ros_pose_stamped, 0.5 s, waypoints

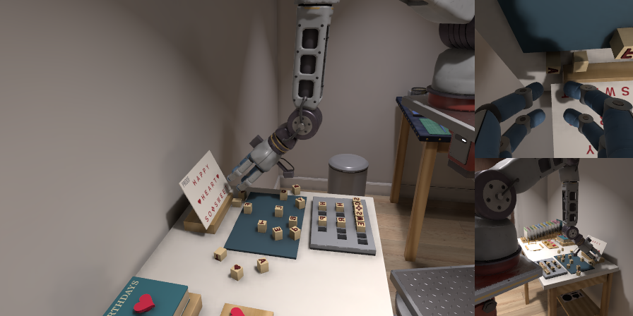R 800 31 67, 67 -25 -70, 34 94 0, 22, tips 18 -19 146, 18 19 146, -18 19 146, -18 -19 146. Base. Camera 800 862 491, 0 -92 -40, -100 3 -6
pose: {position: {x: 0.8000, y: 0.0305, z: 0.0670}, orientation: {x: 0.160, y: 0.907, z: -0.068, w: 0.384}}
gripper: {position: 0.0223}
thumb: {thumb_x: 0.0185, thumb_y: -0.0191, thumb_z: 0.1464}
index: {index_x: 0.0184, index_y: 0.0192, index_z: 0.1463}
middle: {middle_x: -0.0184, middle_y: 0.0192, middle_z: 0.1462}
ring: {ring_x: -0.0184, ring_y: -0.0190, ring_z: 0.1464}
base: {forward: 0.0000, left: 0.0000, turn_left: 0.000}

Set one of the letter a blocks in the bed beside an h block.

pose: {position: {x: 0.8007, y: 0.0296, z: 0.0385}, orientation: {x: 0.167, y: 0.904, z: -0.071, w: 0.386}}
gripper: {position: 0.0224}
index: {index_x: 0.0184, index_y: 0.0189, index_z: 0.1461}
middle: {middle_x: -0.0184, middle_y: 0.0195, middle_z: 0.1461}
ring: {ring_x: -0.0184, ring_y: -0.0191, ring_z: 0.1464}
base: {forward: -0.0002, left: 0.0000, turn_left: 0.000}
